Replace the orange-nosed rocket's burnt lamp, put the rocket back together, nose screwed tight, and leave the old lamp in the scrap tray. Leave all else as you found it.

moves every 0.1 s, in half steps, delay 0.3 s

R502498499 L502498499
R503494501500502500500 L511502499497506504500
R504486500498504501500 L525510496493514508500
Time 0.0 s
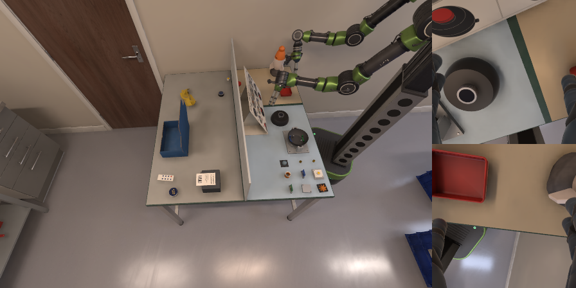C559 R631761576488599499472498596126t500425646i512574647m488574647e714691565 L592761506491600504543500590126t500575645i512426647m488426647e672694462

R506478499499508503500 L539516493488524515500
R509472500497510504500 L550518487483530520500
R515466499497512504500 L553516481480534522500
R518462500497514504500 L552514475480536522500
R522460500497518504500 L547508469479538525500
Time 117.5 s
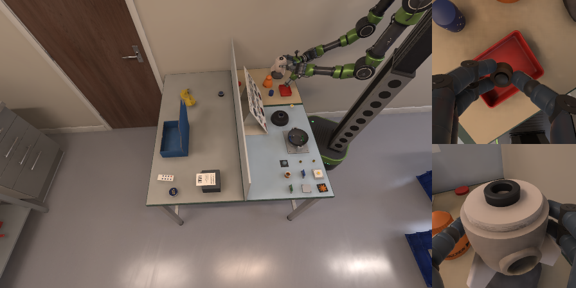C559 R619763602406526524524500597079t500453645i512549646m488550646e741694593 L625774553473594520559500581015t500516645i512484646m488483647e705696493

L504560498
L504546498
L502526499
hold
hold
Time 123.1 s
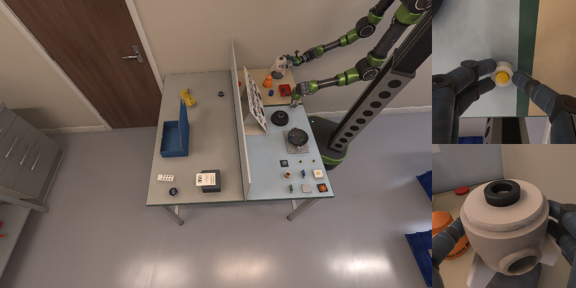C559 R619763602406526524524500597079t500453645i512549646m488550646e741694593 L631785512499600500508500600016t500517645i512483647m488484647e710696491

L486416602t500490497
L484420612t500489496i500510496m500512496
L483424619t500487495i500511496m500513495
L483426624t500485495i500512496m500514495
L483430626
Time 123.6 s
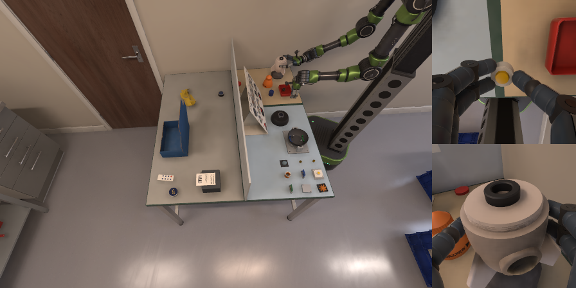C559 R619763602406526524524500597079t500453645i512549646m488550646e741694593 L629771526499600499509501600016t500517645i512484647m488484647e710696491

L484432628
L484436628
L484438628t500490496i500508497m500510496
L484440630502502499500
L484442633
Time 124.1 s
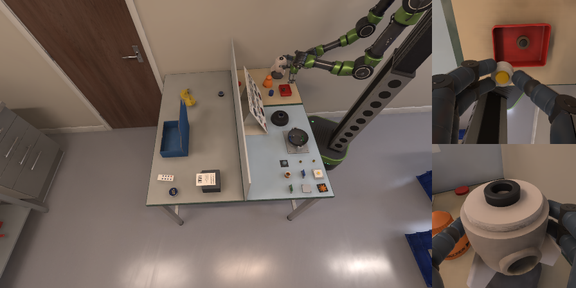C559 R619763602406526524524500597079t500453645i512549646m488550646e741694593 L625757550499600499509501600016t500517645i512484647m488484647e700696496

L484444633
L484448633
L484454630
L486462625
L489474609t500489496m500511496
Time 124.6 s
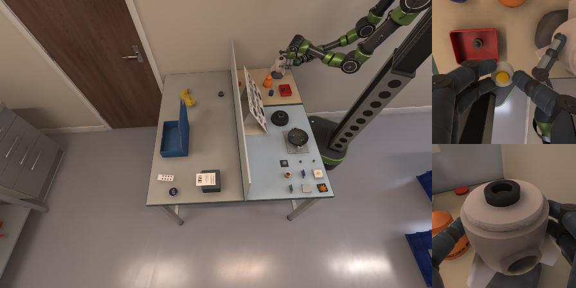C559 R619763602406526524524500597079t500453645i512549646m488550646e742694593 L621745579500600499509501600016t500518645i512484647m488484647e687692508

L490486593t500488496i500510496m500512496
L493504565t500486495i500511496m500513495
L497516542t500488496i500510497m500512496
L499518521t500489496i500508497m500511496
Lt500490497m500510497
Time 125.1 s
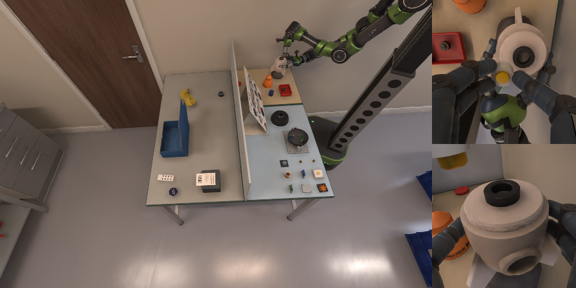C559 R619763602406526524524500597079t500453645i512549646m488550646e742694593 L618741600500600499509501600016t500517645i512484646m488484647e678686522

hold
hold
hold
hold
hold
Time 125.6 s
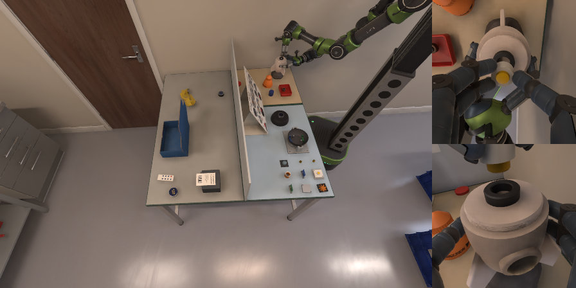C559 R619763602406526524524500597079t500453645i512549646m488550646e742694593 L618743603500600500509500600016t500518646i512484646m488484647e677685524

hold
L501498497
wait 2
L504506498498500501500
L504514500496500500500
L504518500
L503518501
L502518499
L502516499
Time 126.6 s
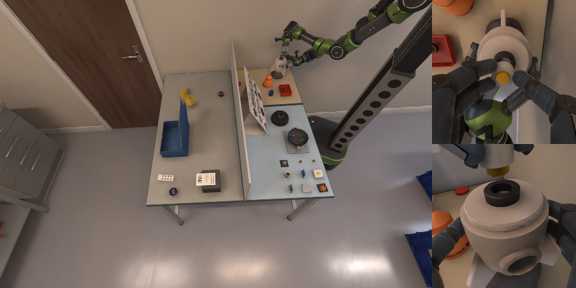C559 R619763602406526524524500597079t500453645i512549646m488550646e742694593 L618745603500600498509502600016t500518646i512484646m488484647e677684524

L502514499
L501516497
L501516497t500488496i500509497m500511496
L501518497t500486495i500510496m500512495
L503518496t500485494i500511496m500513495
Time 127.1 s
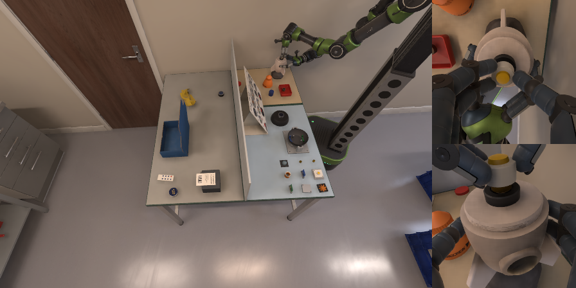C559 R619763602406526524524500597079t500453645i512549646m488550646e742694593 L618748603500600498509502600016t500518646i512484646m488485647e676684525

L503518496
hold
hold
hold
L500500500500500500500
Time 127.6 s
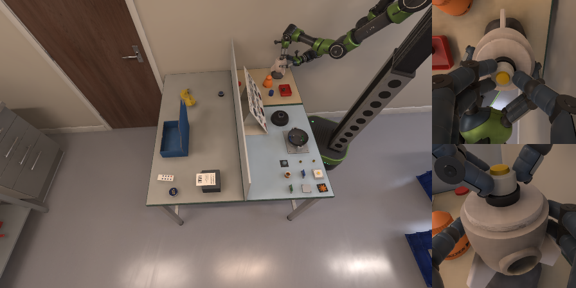C559 R619763602406526524524500597079t500453645i512549646m488550646e741694593 L618749603500600498509502600015t500517645i512484646m488485647e676684525

hold
hold
hold
L502498499
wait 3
L502500499t500487495i500511496
L503506496t500494498i500505498m500506498
L503510496500502500500t500501500i500499500m500499500
L503512496t500502500i500498500m500498500
L503508496t500503500i500497500m500497500
L501492497t500503500i500496500m500496500
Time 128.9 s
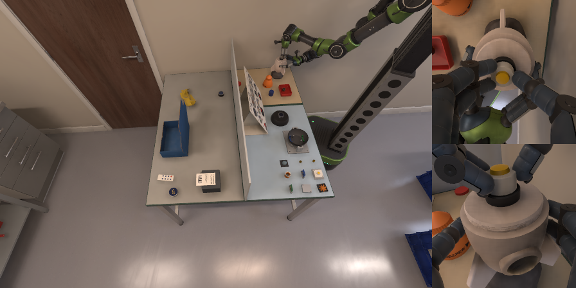C559 R619763602406526524524500597079t500453645i512549646m488550646e741694593 L618749603499600498509502600016t500518645i512484646m488484647e676684525

L501470497t500508500i500491500m500490500
L501454493499502503500t500516500i500484500m500483500
L501446484500504504500t500520500i500480500m500479500
L497450463502508508500i500484500
L492458441503510510500
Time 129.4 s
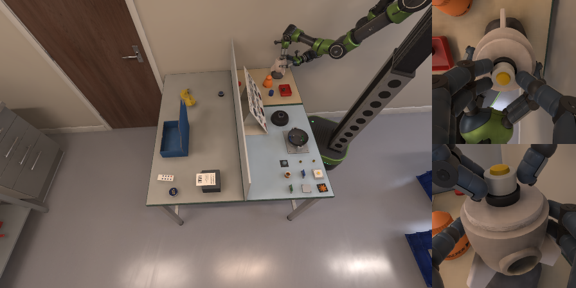C559 R619763602406526524524500597079t500453645i512549646m488550646e742694593 L618747603499600498511502599036t500528645i512474646m488474647e677684524

L485474415504512512500
L481490395505514513500
L480508380506516515500
L479524373507516517500
L479540373507518517500
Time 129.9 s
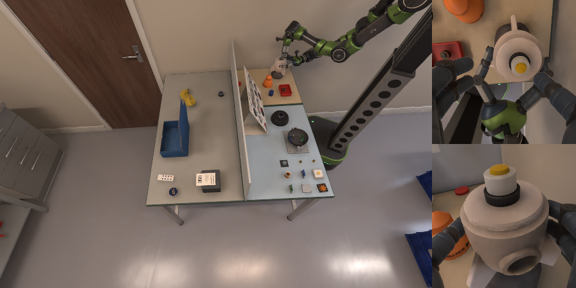C559 R619763602406526523524500597079t500453645i512549646m488550646e742694593 L616740593493600500516501599066t500542645i512459646m488459647e681689516

L476554377505518518500
L476564381505518518500
L477572388505516518500
L478582394505516518500
L478588401507516519500
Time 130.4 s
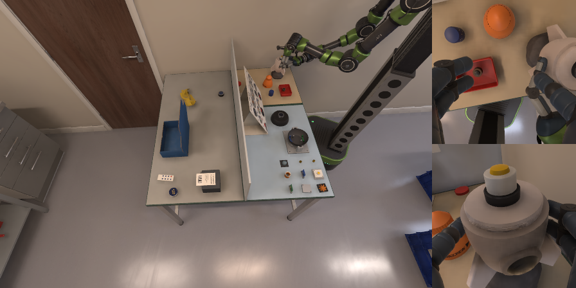C559 R619763602406526524524500597079t500453645i512549646m488550646e742694593 L610748567481598506529499596067t500543645i512458646m488458647e690694502

L479592412507516517500
L479592425507516517500
L480586445503514514500
L481576465502510512500
L488550481502506508500
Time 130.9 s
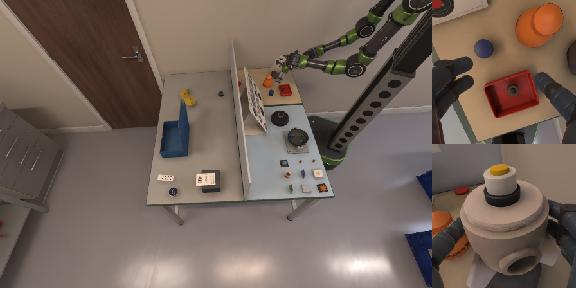C559 R619763602406526524524500597079t500453645i512549646m488550646e741694593 L605765548471595514539499592067t500543645i512458646m488458647e694695496

L494526492
hold
hold
hold
hold
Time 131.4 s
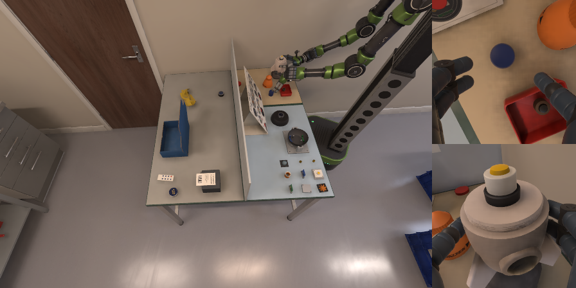C559 R619763602406526524524500597079t500453645i512549646m488550646e742694593 L602775544467593517544499590067t500543645i512458646m488458647e692695496

L496522505t500495500i500505500m500505500
L489544508498502501500
L481562512t500495500i500505500m500505500
L477566512t500495500i500505500m500505500
L481558510t500495500i500505500m500505500
L486544507t500495500i500505500m500505500
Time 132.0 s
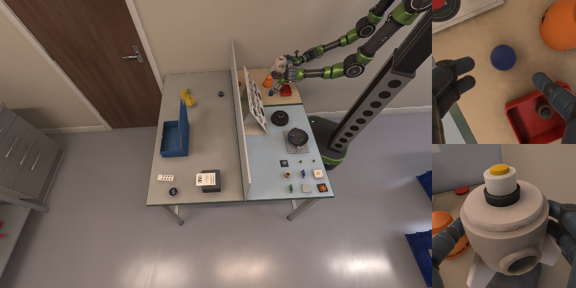C559 R619763602406526524524500597079t500453645i512549646m488550646e741694593 L601779544467593516544500590059t500539645i512462646m488462647e687694498

L493526504t500495500i500505500m500505500
Lt500495500i500505500m500505500
Lt500495500i500505500m500506500
L503500501t500495500i500505500m500506500
Lt500495500i500505500m500506500
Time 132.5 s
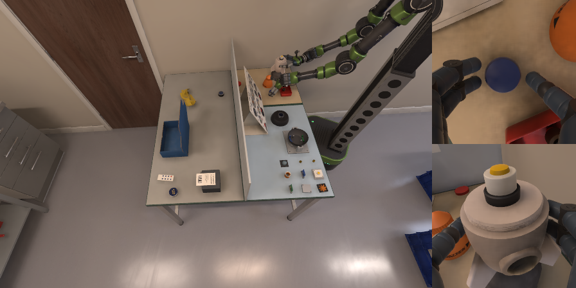C559 R619763602406526524524500597079t500453645i512549646m488550646e742694593 L598789546467593516545500590046t500532645i512469646m488469647e678691500

Lt500495500i500505500m500506500
Lt500495500i500504500m500506500
Lt500498499i500501500m500502499
Lt500493498i500505499m500506498
Lt500488496i500508498m500509497
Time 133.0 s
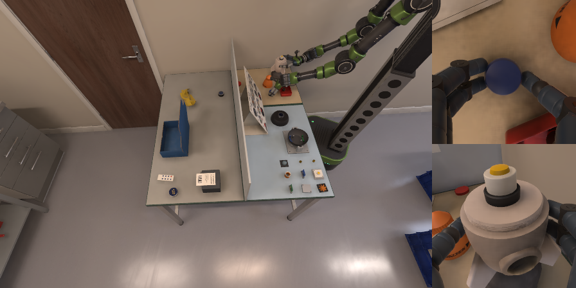C559 R619763602406526524524500597079t500453645i512549646m488550646e742694593 L598790546467593516545500590033t500526646i512475647m488476647e678691500

Lt500487496i500510497m500510497
Lt500487496i500510497m500511497
L502494499
L503478501
L504460503
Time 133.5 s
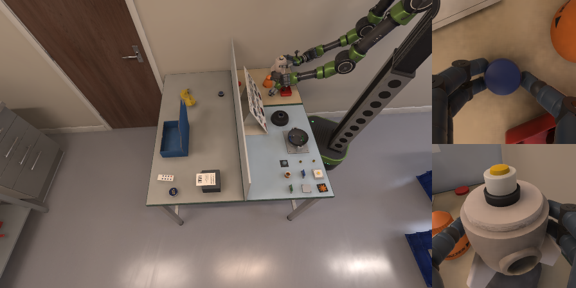C559 R619763602406526524524500597079t500453645i512549646m488550646e742694593 L598790546467593516545500590031t500524645i512476646m488476647e678691501

L507436514
L513420529
L521404548500502500500
L527396565
L530392579
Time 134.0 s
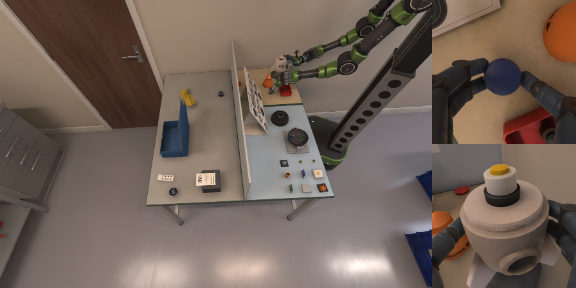C559 R619763602406526524524500597079t500453645i512549646m488550646e742694593 L599780549467593516545500589031t500524645i512476646m488476647e684693499

L535394588500502500500
L537396593500504500500
L540400599
L542406602500504500500
L542410607502504499500
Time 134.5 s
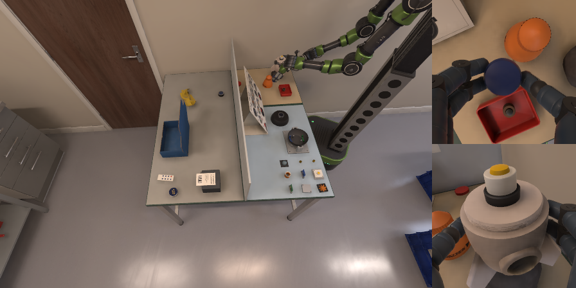C559 R619763602406526524524500597079t500453645i512549646m488550646e741694593 L605759565467593516546501589031t500524645i512476646m488476647e690694500

L546416609502506499500
L547424611
L546436609500506500500
L542450602
L536470587500504500500
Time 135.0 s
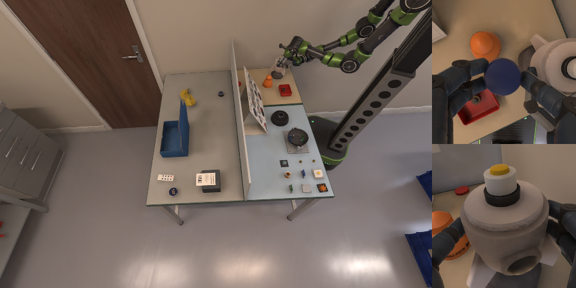C559 R619763602406526524524500597079t500453645i512549646m488550646e741694593 L612744584468593517549501587031t500524645i512476646m488476647e690693506

L530492570502504499500
L521516548
L514534527
L506546512
L504550503
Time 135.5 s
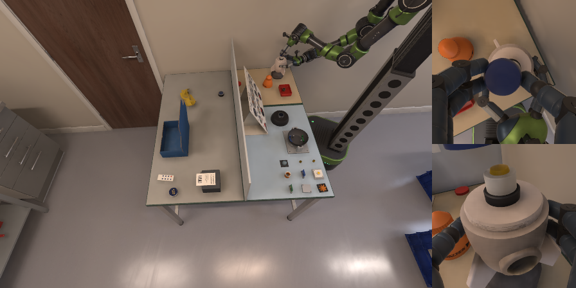C559 R619763602406526524524500597079t500453645i512549646m488550646e742694593 L618739601468593518551501586031t500524645i512476646m488476647e687691514

L502544499
L502534499
hold
hold
hold
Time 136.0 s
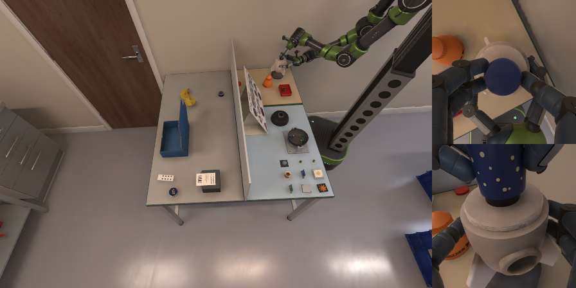C559 R619763602406526524524500597079t500453645i512549646m488550646e742694593 L619748602469593518551500586031t500524645i512476646m488476647e687691514

hold
hold
Lt500494499i500505499m500506499
L502500499500502500500t500501500i500501500m500501500
Lt500502500i500499500m500499500
L504496498t500503500i500497500m500497500
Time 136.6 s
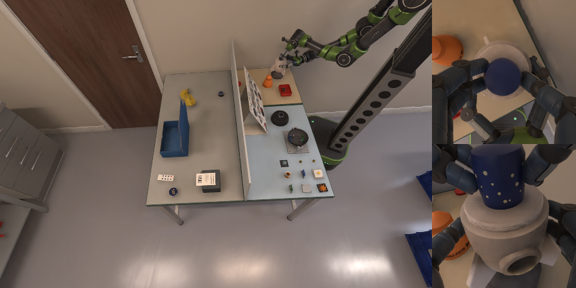C559 R619763602406526524524500597079t500453645i512549646m488550646e742694593 L619749602469593518551500586031t500524645i512475646m488476647e687691514

L509482495t500503500i500496500m500496500
L513464491t500507500i500492500m500491500
L514444484498490496500t500515500i500485500m500484499
L512432476498480492500t500517500i500484500m500483499
L497438463498472488500t500513500
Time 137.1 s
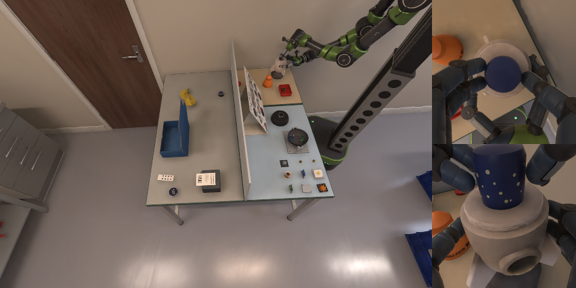C559 R619763602406526524524500597079t500453645i512549646m488550646e742694593 L620747602469593519552500585041t500529645i512470647m488471647e688691514

L478452453497468486500t500507500m500494500
L453476441497464481500
L434496433496460479500
L421518431498456479500
L416536431495454478500
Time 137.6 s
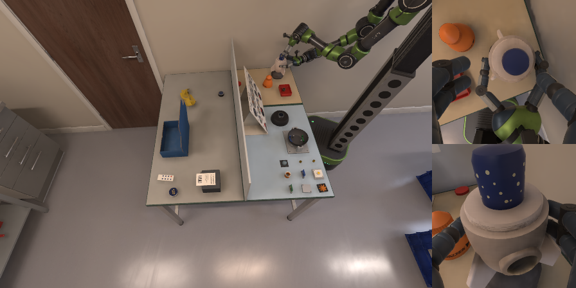C559 R619763602406526524524500597079t500453645i512549646m488550646e741694593 L617737593475596512534498594074t500546645i512455647m488455647e688692511

L418552434495454478500
L422564441496454479500
L432578448496454479500
L444586457496454479500
L459590469497458481500
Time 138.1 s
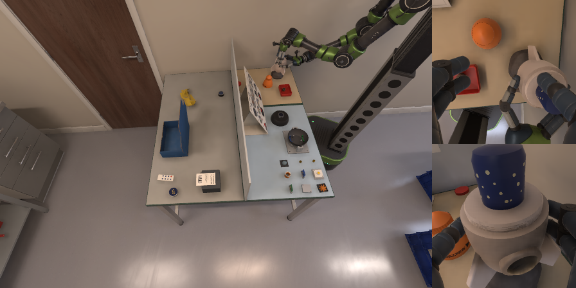C559 R619763602406526524524500597079t500453645i512549646m488550646e742694593 L601746580488599503503497600074t500546645i512455647m488455647e679689512

L474584480498464483500
L487560489499474489500
hold
hold
hold
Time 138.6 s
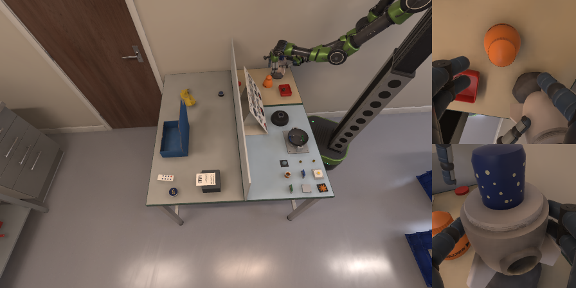C559 R619763602406526524524500597079t500453645i512549646m488550646e742694593 L594761575500600500478500597074t500546645i512455647m488455647e670685515

Rt500528497i500477498m500480498
hold
L502502499t500496500i500504500m500504500
L502522499t500495500i500505500m500505500
L500546500t500495500i500505500m500505500
L499562498t500495500i500505500m500505500
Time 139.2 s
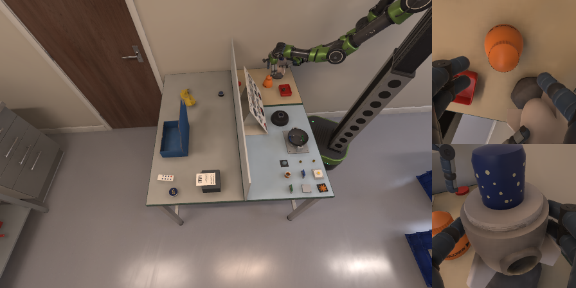C559 R619763602406526523524500597079t500453645i512549646m488550646e742694593 L594762575500600500476500597073t500546645i512455647m488455647e670685515

L499568498t500495500i500505500m500505500
L500558500t500495500i500505500m500505500
L502546499t500495500i500505500m500505500
L502528499t500495500i500505500m500505500
Lt500495500i500505500m500505500
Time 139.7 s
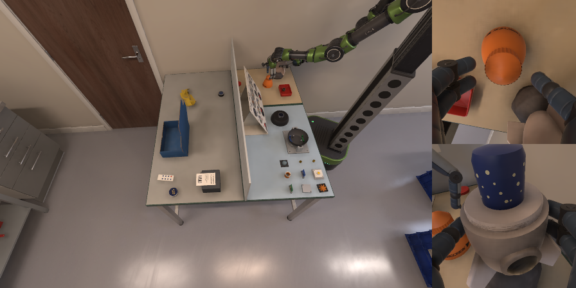C559 R619763602406526523524500597079t500453645i512549646m488550646e742694593 L593774575500600500476500597056t500537645i512464647m488463647e665681518

Lt500495500i500505500m500505500
Lt500495500i500505500m500505500
Lt500495500i500505500m500505500
Lt500495500i500505500m500505500
Lt500498500i500505500m500505500
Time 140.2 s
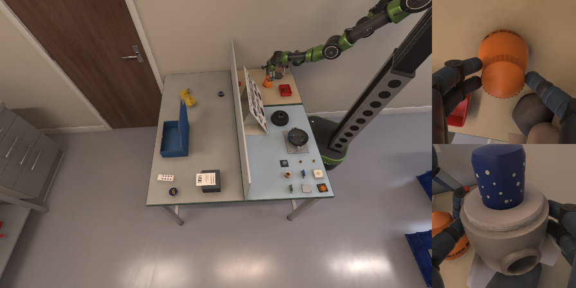C559 R619763602406526523524500597079t500453645i512549646m488550646e742694593 L593777575500600500476500597042t500530646i512470647m488470647e663679519

Lt500496499i500503499m500503499
Lt500486496i500510497m500510497
Lt500477492i500516495m500517495
Lt500475490i500518494m500519494
Li500519494m500520494
Li500520494
hold
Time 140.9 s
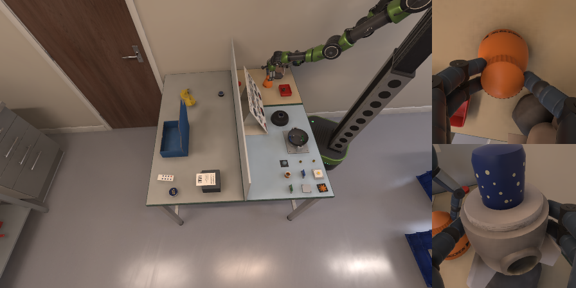C559 R619763602406526523524500597079t500453645i512549646m488550646e742694593 L593777575500600500476500597036t500526645i512473646m488473646e663679519

hold
L503496501
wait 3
L504478498
L504458500
L506430503500502500500
L509410509
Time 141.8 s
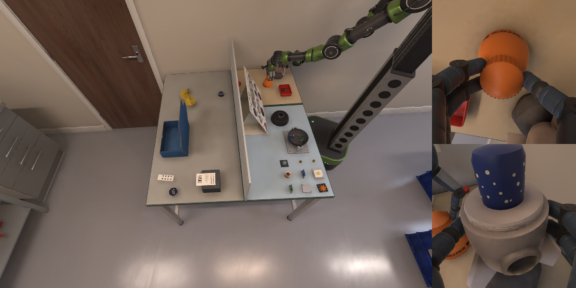C559 R619763602406526523524500597079t500453645i512549646m488550646e742694593 L593776575500600500476500597035t500526644i512473646m488473646e663680519

L515390515
L521376523
L526368532498502501500
L533366537
L538368543
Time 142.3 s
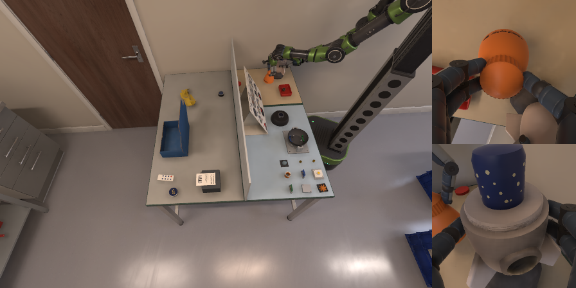C559 R619763602406526523524500597079t500453645i512549646m488550646e742694593 L595759578500600500477500597035t500526644i512473646m488473646e671685515

L543370548499502498500
L548374554
L551380559
L557394562500502500500
L561412565
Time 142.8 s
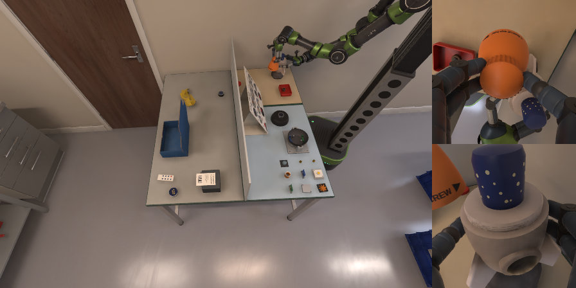C559 R619763602406526523524500597079t500453645i512549646m488550646e742694593 L602733586499600499479500598035t500526644i512473646m488473646e675686517

L561440561
L556468554
L546504544502502499500
L535534533
L525564521
